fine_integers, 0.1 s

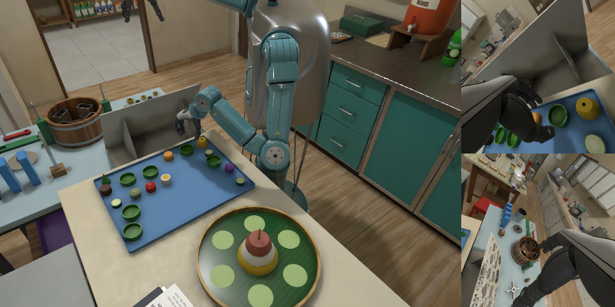R 504 35 479, 0 0 -100, 100 0 0, 96, tips 15 -12 123, 21 106 124, 4 106 125. L 372 202 105, 1 0 -100, -85 52 -1, 50, tips 15 -14 124, 21 -79 126, 4 -80 125. Base. Camera 240 1146 813, -2 -76 -65, -100 3 0
50421,3510,47891,-22204,-22211,25,9600,1500,-1201,12307,2123,10562,12426,403,10631,12533,37173,20211,10527,-15274,27327,-165,4994,1500,-1439,12435,2104,-7912,12559,401,-7954,12520,0,0,0

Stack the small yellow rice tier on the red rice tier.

50393,3513,47877,-22201,-22210,14,9600,1500,-1198,12309,2123,10560,12426,403,10630,12534,34804,16403,7886,-14087,27982,-163,4972,1497,-1392,12403,2108,-7906,12557,403,-7966,12520,1,1,0
